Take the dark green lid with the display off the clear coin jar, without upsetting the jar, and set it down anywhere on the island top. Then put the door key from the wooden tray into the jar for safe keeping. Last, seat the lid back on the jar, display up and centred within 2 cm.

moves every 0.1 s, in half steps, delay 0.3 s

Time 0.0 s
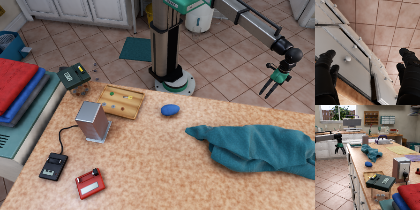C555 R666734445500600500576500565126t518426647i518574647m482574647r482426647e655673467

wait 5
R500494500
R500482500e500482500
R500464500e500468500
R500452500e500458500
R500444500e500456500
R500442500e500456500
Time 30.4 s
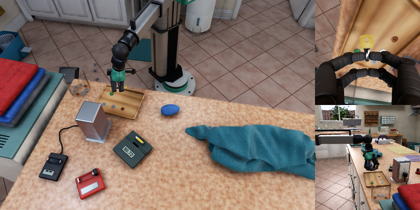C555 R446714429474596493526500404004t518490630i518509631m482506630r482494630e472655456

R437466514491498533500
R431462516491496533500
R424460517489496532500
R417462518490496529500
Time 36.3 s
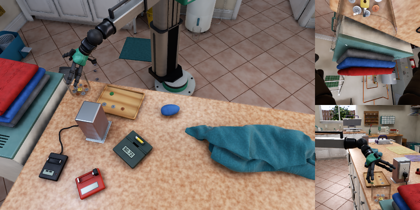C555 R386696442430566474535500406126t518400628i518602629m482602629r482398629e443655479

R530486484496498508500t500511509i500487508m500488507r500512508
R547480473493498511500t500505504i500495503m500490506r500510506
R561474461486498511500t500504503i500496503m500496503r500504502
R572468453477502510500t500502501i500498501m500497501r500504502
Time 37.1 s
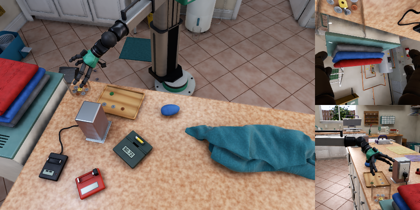C555 R402689431424555465535490407126t518414639i518587638m482586639r482414639e459655475

R568486438447520478500
R559492443446522474500
R555496446448522470500
R551498449448522467500m500501499
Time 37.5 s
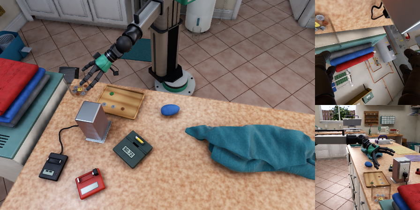C555 R419684418423547457523457413126t518418641i518582641m482581642r482419642e475655468

R549500449448522467500i500501500
R547500450450522466500
R548500451451522465500
R548500451451522465500
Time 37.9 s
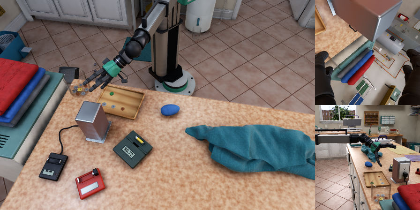C555 R431683406425545452495424436126t518415640i518585640m482585640r482415640e485655460

R549500449451522465500
R547500450453522463500
R547500450453522463500
R549500449455522462500
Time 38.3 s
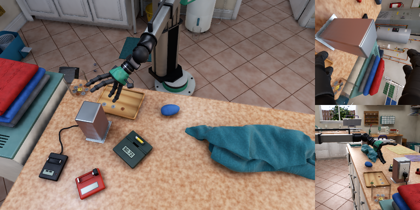C555 R443683393429545447461411476126t518414640i518586640m482585640r482415640e495655449

R547502447455524459500
R546504446456524458500
R546506443458522457500
R547508440460522456500
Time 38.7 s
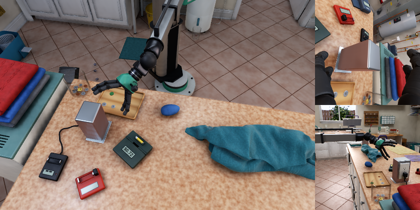C555 R454683381432546443436424515126t518414640i518586640m482585640r482415640e502655440

R546510436461524454500
R542514431464524455500
R538516432470522455500
R533516435475520459500
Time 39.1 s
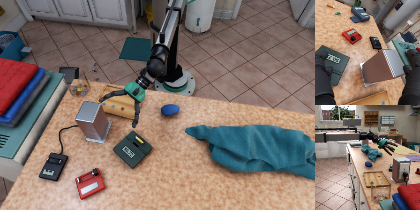C555 R464685367437549439422459547126t518414640i518586640m482585640r482415640e508655429

R527514448481516467500
R517510464487512477500
R507506479493506488500
hold
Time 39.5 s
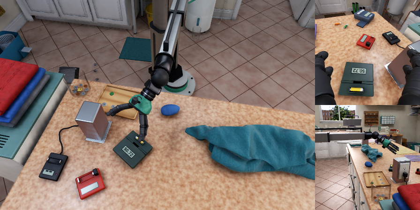C555 R471689353443554438424494564126t518414640i518586640m482585640r482415640e511655416

hold
R501500502500500500500
hold
R500500500
R497504500
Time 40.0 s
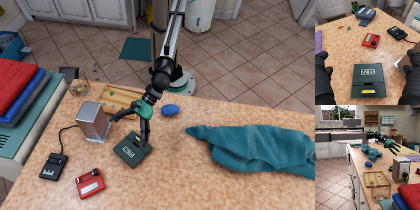C555 R472689351445556438425500567126t518414640i518586640m482585640r482415640e511655413

R500512500e499512498
R500524500e502524499
R500538500e499536498
R500550500e498542497
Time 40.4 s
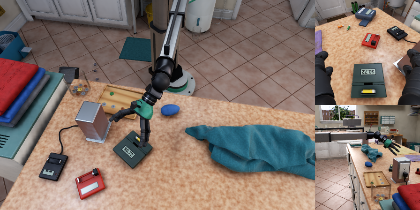C555 R472690351445556438426500567126t518414640i518586640m482585640r482415640e511655413

R500558500e496544495
R500556500e496544495
R500552500e498544497
R500550500e499544498
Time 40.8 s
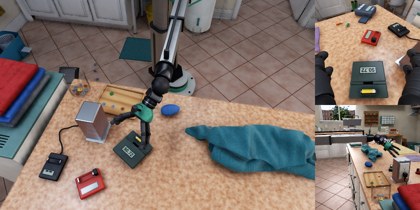C555 R473699351445557439425500567126t518414640i518586640m482585640r482415640e511665413

R500550500e499544498
R500548500e502542499
R500548500e502542499
R500550500e500544497
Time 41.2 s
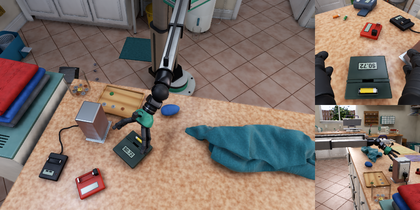C555 R472709351445557439426500567126t518414640i518586640m482585640r482415640e511675413

R500550500e499542498
R500548500e499542498
R500542500e503544500
R500532500e504538502
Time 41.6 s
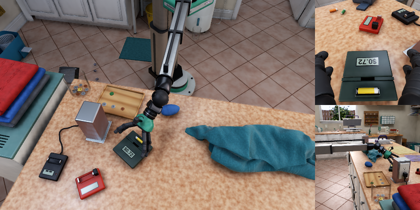C555 R472718351445557439426500567126t518414640i518586640m482585640r482415640e511683413

R500518500e503522500
hold
hold
Rt500506503i500495503m500496502r500503502
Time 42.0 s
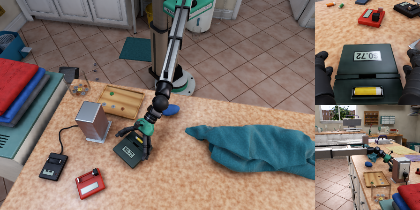C555 R472727351445556438426500567126t518414640i518586640m482585640r482415640e511692413

Rt500513507i500487507m500489507r500511507
hold
Rt500509504i500489504m500490505r500512505
Rt500506501i500490502m500499500r500500499
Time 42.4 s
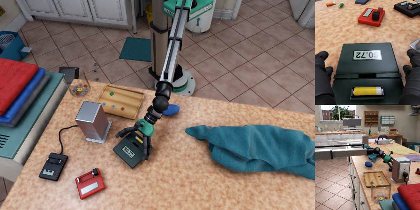C555 R472727351445556438426500567126t518418642i518583641m482583641r482417641e511693413

Rt500505500i500494500m500501499r500499499
Rt500504500i500496500
Rt500499500i500498501m500497502r500502501
Rt500500501i500487503m500486505r500513504
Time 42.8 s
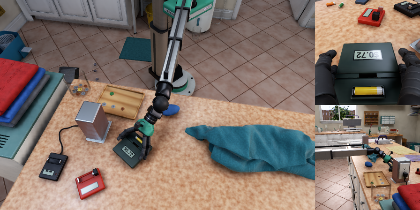C555 R472727351445556438426500567122t518430647i518568647m482578644r482423644e511693413

Rt500509503i500474504m500473507r500525507
Rt500517504i500467502m500464507r500534507
Ri500475501r500533507
Rt500509502
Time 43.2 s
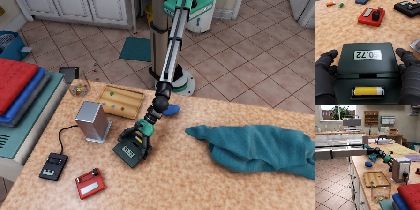C555 R472727351445556438426500567113t518432647i518560649m482576645r482424645e511693413

Rt500482495i500530496m500492501r500510502
Rt500487495m500490501r500512502
Rt500490496m500489501r500514502
Rm500486502r500515503
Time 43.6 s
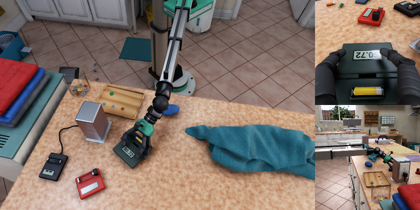C555 R472727351445556438426500567069t518448651i518532650m482573646r482425645e511693413

R500500500i500504499m500484503r500517504
Rm500482505r500518505
Rm500481505r500520505
Rm500479506r500521505
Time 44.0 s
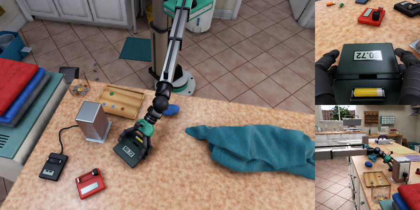C555 R472727351445556438426500567114t518434647i518564647m482575643r482426643e511693413

Rm500477506r500523505
R500492500m500475506r500524506e500492500
R500480500m500474506r500526506e500480500
R501466502m500472507r500528506e500466500
R501454502m500470507r500529506e501460502
R500444500m500469507r500531506e502456503
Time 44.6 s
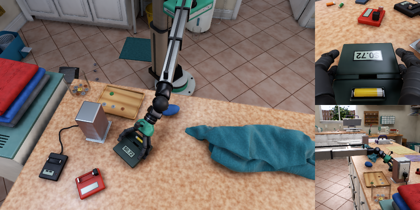C555 R472726351445556438426500567116t518434647i518566646m482574643r482426643e511691413

R500444500m500467506r500533506e502456503
R500450500m500466506r500534506e501456502
R500450500m500464506r500536507e500458500
R500450500m500462506r500538507e500458500
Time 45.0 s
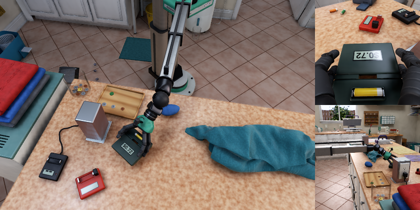C555 R472718351444555438426500567116t518434647i518566646m482574644r482426644e512684413

R500450500m500461506r500539506e500458500
R500450500m500459506r500541506e500456500
R500452500m500458506r500542506e500458500
R500452500m500456505r500544505e500456500
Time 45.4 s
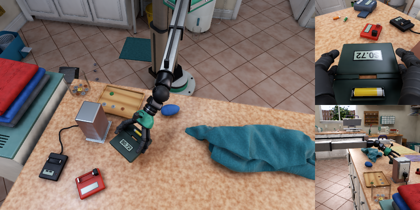C555 R472707351444554437426500567116t518434647i518566646m482574644r482426644e512674414

R500458500m500455505r500545505e499456498
R501470502m500453505r500546505e498464497
R500486500m500452504r500548504e499482498
R500498500m500450504r500549504
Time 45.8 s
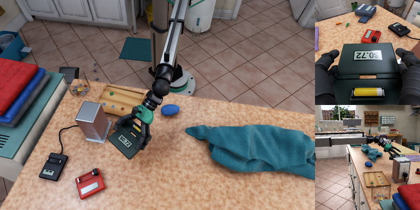C555 R472697350444554437426500567116t518434647i518566646m482574644r482427644e512664413

Rm500449504r500550504
hold
hold
R501500514
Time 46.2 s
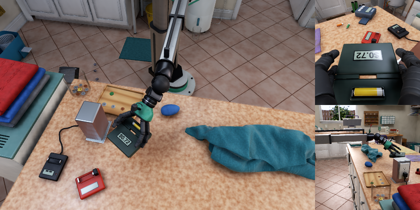C555 R472694350445556438426500567116t518434647i518566646m482574644r482427644e511659413

R501500530
R504498553500502500500
R506500572
R507500589500504500500
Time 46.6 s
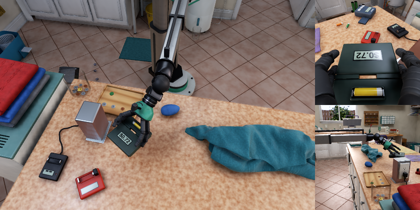C555 R473694353445556438426500567116t518434647i518566646m482573644r482427644e512659414

R503500600
R497500605500504500500
R489500606500504500500
R478500601500504500500
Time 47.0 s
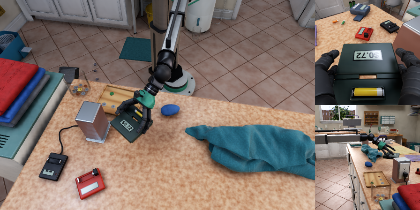C555 R474693369443556439427500568116t518434647i518566646m482573644r482427644e514659428

R467500597500504500500
R454502593502504499500
R443502586502504499500
R430500576500506500500
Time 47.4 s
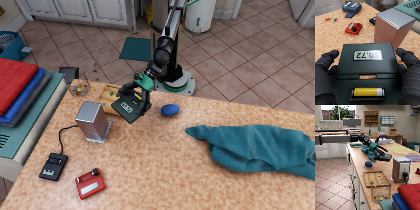C555 R471693392442555441429500570116t518434647i518566646m482573644r482427644e513659451

R421500568500506500500
R414500558501504502500
R409500552501504502500
R405500545500506500500
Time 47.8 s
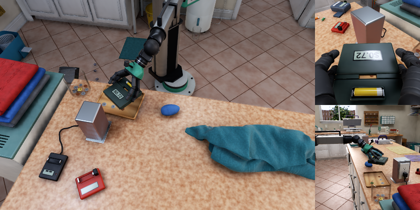C555 R457693411440556443431501573116t518434647i518566646m482573644r482427644e503659468

R404500540
R401500540500504500500
R401500543500506500500
R404500540500506500500
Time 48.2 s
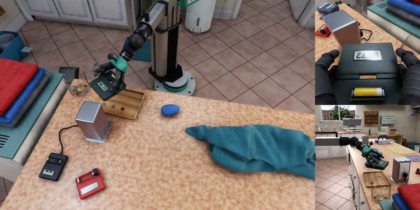C555 R434694423438556445434500575116t518434647i518566646m482573644r482427644e483659480

R404498540
R403498539500504500500
R404500540500506500500
R413500536
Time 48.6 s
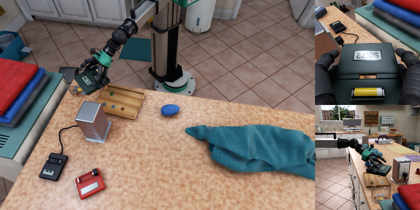C555 R415694432436556447436500577116t518434647i518566646m482573644r482427644e469659485

R427498530500504500500
R449498523
R468500515
R485500507
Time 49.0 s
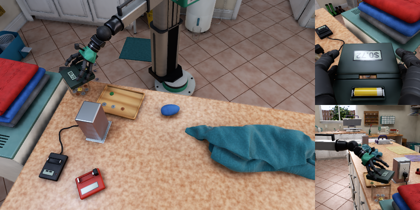C555 R393694441435556449439500579116t518434647i518566646m482573644r482427644e448659493

hold
R500500500
hold
hold
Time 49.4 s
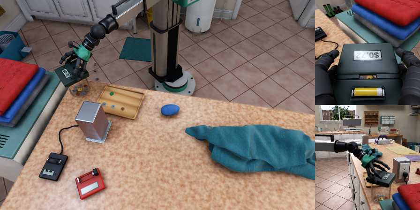C555 R389694443434556449439500579116t518434647i518566646m482573644r482427644e444659494

R502510499e502510499
R502524499e502524499
R500534500e502534499
R500532500e502532499
R501518502e502520499
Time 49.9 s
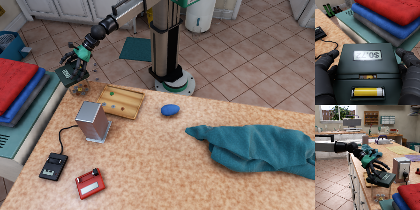C555 R389695443434556449439500579116t518434647i518566646m482573644r482427644e444660494

hold
hold
hold
hold
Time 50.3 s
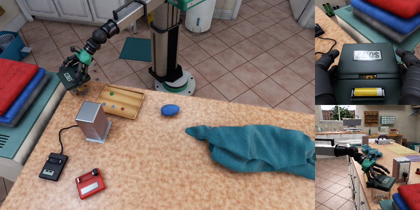C555 R389700443434556449439500579116t518434647i518566646m482573644r482427644e444666494

Rt500494500i500506500m500498503r500502503
Rt500486496i500514496m500507499r500493499
Rt500482493i500521491m500517493r500483493
Rt500477486i500526486m500526483r500474483
Rt500478484i500524485m500525483r500475483
Rt500484487m500514489r500486489
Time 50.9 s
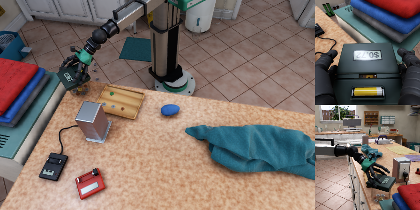C555 R389700443434556449439500579126t518428646i518572646m482577644r482423644e444666494

Rm500504496r500496496
Rt500498498m500499500r500501500
hold
R501500502
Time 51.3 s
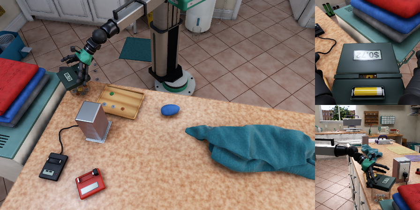C555 R389700443434556450439500579126t518400628i518600630m482603628r482397628e444666494

R509494508498500504500
R521488517495500507500
R535478528493500511500
R547470537490500513500
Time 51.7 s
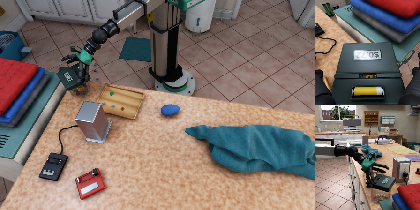C555 R389700443434556449439500579126t518399627i518600630m482600630r482399629e444666494

R558464544487500516500
R560462547485500517500
R556462542488500517500
R546468535490500513500
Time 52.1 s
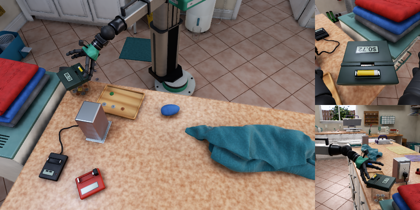C555 R399694451429545446439500579126t518399627i518600630m482600630r482399629e458666505

R533476525493500508500
R520484515497500505500
R508494507
R501500502498500501500
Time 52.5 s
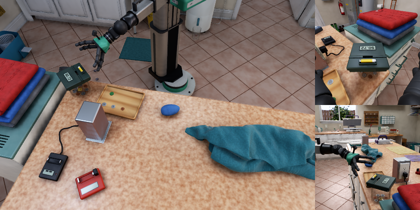C555 R410686459425533443439500579126t518399627i518600630m482600630r482399629e470666515

hold
hold
hold
hold
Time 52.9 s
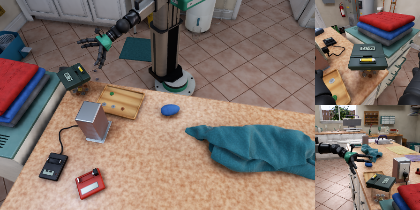C555 R411685460425532442439500579126t518399627i518600630m482600630r482399629e471666516

hold
hold
hold
hold
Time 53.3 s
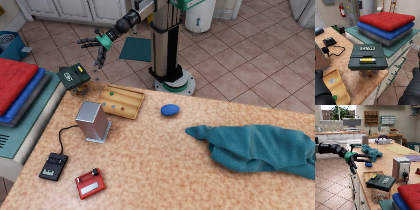C555 R411685460425532442439500579126t518399627i518600630m482600630r482399629e471666516

hold
hold
hold
hold
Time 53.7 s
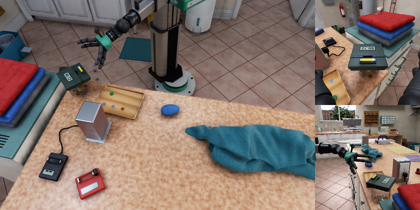C555 R411686460425532442439500579126t518399627i518600630m482600630r482399629e471666516

done
